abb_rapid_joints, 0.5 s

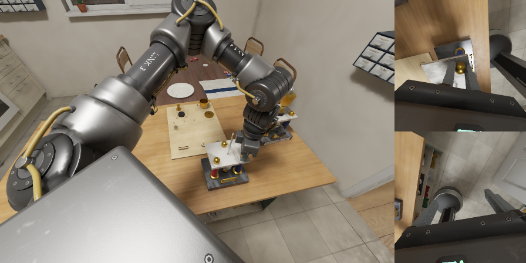R joints 127 40 -129 101 -72 25 146, 527 -352 265, 0 0 -100, 0 -100 0, 110. L joints 110 16 -117 114 -63 9 -59, 463 126 159, 0 0 -100, -90 -44 0, 23. Torso joints 763. Base. Head 41 48. Camera 110 51 638, 51 44 -74, 65 -76 0
T_ROB_R: MoveAbsJ [126.7,39.6,-128.6,100.6,-71.8,24.6,145.5], vmax, fine, tool0;
T_ROB_R: g_MoveTo 110.0;
T_ROB_L: MoveAbsJ [109.9,16.2,-116.8,114.0,-63.3,9.4,-58.5], vmax, fine, tool0;
T_ROB_L: g_MoveTo 22.8;
Set_torso [763.2];
Set_base [0.0,0.0,0.0];
Set_head [40.7,47.8];

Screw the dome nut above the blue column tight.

T_ROB_L: MoveAbsJ [110.8,15.7,-118.2,114.0,-61.7,9.9,-81.2], vmax, fine, tool0;
T_ROB_L: g_MoveTo 37.7;
